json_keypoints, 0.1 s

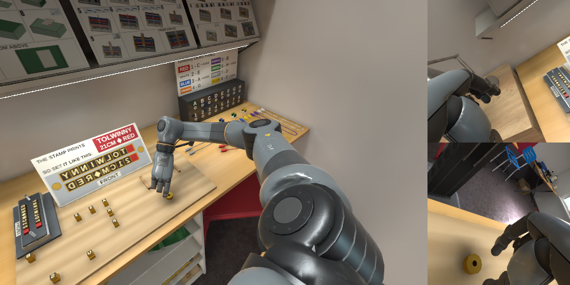R 535 -308 932, 16 20 -97, -67 74 5, 19, tips 17 22 123, 26 71 125, 6 43 74, -13 40 66. L 570 208 1302, 0 0 -100, -100 0 0, 96, tips 17 13 122, 29 -106 123, 6 -107 125, -18 -107 121. Base. Head -51 38. Camera 105 -67 1494, 50 -62 -61, -78 -63 0
{"right": {"points": [516.1, -332.7, 1047.7, 547.9, -322.8, 930.7, 521.7, -293.9, 932.6], "thumb": [17.0, 21.7, 123.2], "index": [25.7, 71.0, 125.0], "middle": [5.6, 43.4, 74.5], "ring": [-13.1, 40.4, 66.4]}, "left": {"points": [569.7, 208.2, 1421.9, 511.6, 208.5, 1302.0, 627.6, 208.4, 1301.9], "thumb": [16.9, 12.6, 122.0], "index": [29.1, -106.0, 123.5], "middle": [5.6, -106.9, 124.6], "ring": [-18.0, -107.0, 121.0]}, "base": [0.0, 0.0, 0.000], "head": [-0.888, 0.656]}

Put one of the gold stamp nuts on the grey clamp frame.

{"right": {"points": [532.5, -312.5, 1043.8, 551.2, -319.9, 923.9, 521.6, -293.6, 924.2], "thumb": [17.0, 20.9, 124.0], "index": [25.5, 71.1, 125.0], "middle": [5.6, 43.3, 74.6], "ring": [-13.3, 40.3, 65.8]}, "left": {"points": [569.2, 208.4, 1422.0, 511.1, 208.5, 1302.1, 627.1, 208.4, 1302.0]}, "head": [-0.886, 0.656]}
